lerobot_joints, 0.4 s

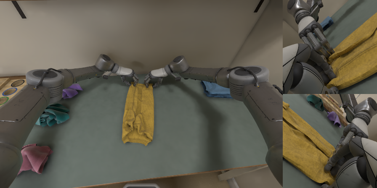R joints 73 38 -96 53 -17 49 79, 734 -66 800, 8 25 -97, 0 97 25, 28, tips 16 32 133, 25 76 135, 7 76 135, -11 77 132. L joints 72 34 -92 43 -21 55 79, 753 67 798, 7 -25 -97, 0 97 -25, 16, tips 17 -38 132, 24 -68 134, 7 -73 135, -12 -70 132. Torso joints 642. Base. Head 0 46. Camera 137 0 1342, 69 0 -72, 0 -100 0
{"right_j1.pos": 73.4, "right_j2.pos": 37.9, "right_j3.pos": -96.3, "right_j4.pos": 52.5, "right_j5.pos": -17.4, "right_j6.pos": 49.1, "right_j7.pos": 78.6, "right_grip.pos": 27, "right_thumb_x.pos": 15.6, "right_thumb_y.pos": 31.8, "right_thumb_z.pos": 133.0, "right_index_x.pos": 24.8, "right_index_y.pos": 75.7, "right_index_z.pos": 135.5, "right_middle_x.pos": 6.8, "right_middle_y.pos": 76.1, "right_middle_z.pos": 135.1, "right_ring_x.pos": -11.4, "right_ring_y.pos": 77.0, "right_ring_z.pos": 131.8, "left_j1.pos": 71.9, "left_j2.pos": 33.7, "left_j3.pos": -92.0, "left_j4.pos": 42.9, "left_j5.pos": -21.0, "left_j6.pos": 55.0, "left_j7.pos": 78.9, "left_grip.pos": 16, "left_thumb_x.pos": 16.7, "left_thumb_y.pos": -38.0, "left_thumb_z.pos": 131.9, "left_index_x.pos": 24.2, "left_index_y.pos": -68.3, "left_index_z.pos": 133.7, "left_middle_x.pos": 6.7, "left_middle_y.pos": -72.6, "left_middle_z.pos": 134.6, "left_ring_x.pos": -11.7, "left_ring_y.pos": -69.8, "left_ring_z.pos": 131.7, "t1.pos": 642.4, "forward.pos": 0.0, "left.pos": 0.0, "turn_left.pos": 0.0, "pan.pos": 0.1, "tilt.pos": 45.9}

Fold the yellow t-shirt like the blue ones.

{"right_j1.pos": 73.1, "right_j2.pos": 37.4, "right_j3.pos": -96.4, "right_j4.pos": 51.5, "right_j5.pos": -17.2, "right_j6.pos": 49.5, "right_j7.pos": 78.3, "right_grip.pos": 34, "right_thumb_x.pos": 14.4, "right_thumb_y.pos": 26.6, "right_thumb_z.pos": 134.0, "right_index_x.pos": 24.8, "right_index_y.pos": 74.1, "right_index_z.pos": 135.6, "right_middle_x.pos": 6.8, "right_middle_y.pos": 76.5, "right_middle_z.pos": 135.2, "right_ring_x.pos": -11.4, "right_ring_y.pos": 74.2, "right_ring_z.pos": 131.8, "left_j1.pos": 71.6, "left_j2.pos": 32.9, "left_j3.pos": -92.1, "left_j4.pos": 41.5, "left_j5.pos": -20.7, "left_j6.pos": 55.5, "left_j7.pos": 78.4, "left_grip.pos": 21, "left_thumb_x.pos": 15.7, "left_thumb_y.pos": -31.8, "left_thumb_z.pos": 133.8, "left_index_x.pos": 24.9, "left_index_y.pos": -69.8, "left_index_z.pos": 134.5, "left_middle_x.pos": 6.7, "left_middle_y.pos": -71.5, "left_middle_z.pos": 134.8, "left_ring_x.pos": -11.7, "left_ring_y.pos": -66.8, "left_ring_z.pos": 131.7, "t1.pos": 641.9, "forward.pos": -0.1, "left.pos": 0.0, "turn_left.pos": 0.0, "pan.pos": 0.1, "tilt.pos": 45.9}
